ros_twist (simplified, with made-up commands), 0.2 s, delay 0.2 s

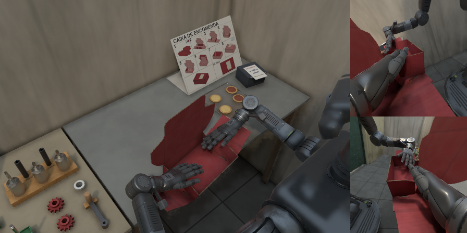R 403 -137 879, -34 42 -84, 28 90 33, 30, tips 56 104 74, 27 143 97, 4 153 102, -17 145 97, -40 124 84. L 375 110 857, -19 -36 -91, -5 93 -36, 29, tips 56 -105 72, 27 -143 96, 4 -153 102, -17 -145 97, -40 -123 85. Base. Camera -52 499 1838, 55 -44 -71, -62 -78 0

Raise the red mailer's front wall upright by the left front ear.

right_twist: {linear: {x: -0.003, y: 0.000, z: 0.001}, angular: {x: 0.00, y: 0.00, z: 0.00}}
right_gripper: {position: 0.029}
right_thumb: {thumb_x: 0.000, thumb_y: 0.000, thumb_z: 0.000}
right_index: {index_x: 0.000, index_y: 0.000, index_z: 0.000}
right_middle: {middle_x: 0.000, middle_y: 0.000, middle_z: 0.000}
right_ring: {ring_x: 0.000, ring_y: 0.000, ring_z: 0.000}
right_little: {little_x: 0.002, little_y: -0.007, little_z: 0.003}
left_twist: {linear: {x: -0.002, y: 0.000, z: 0.001}, angular: {x: 0.00, y: 0.00, z: 0.00}}
left_gripper: {position: 0.030}
left_thumb: {thumb_x: -0.002, thumb_y: 0.003, thumb_z: 0.006}
left_index: {index_x: 0.000, index_y: 0.000, index_z: 0.000}
left_middle: {middle_x: 0.000, middle_y: 0.000, middle_z: 0.000}
left_ring: {ring_x: 0.000, ring_y: 0.000, ring_z: 0.000}
left_little: {little_x: 0.000, little_y: 0.000, little_z: 0.000}
cmd_vel: {linear: {x: 0.000, y: 0.000}, angular: {z: 0.00}}
